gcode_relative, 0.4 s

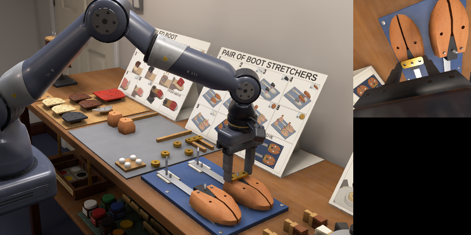R 487 -421 58, 0 1 -100, -100 6 0, 57. Base. Camera -248 -1079 577, 59 72 -36, 78 -63 2

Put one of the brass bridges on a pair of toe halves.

G91 G1 X-0.5 Y0.3 Z-2.0 A0.0 B0.0 C0.0 S47.7
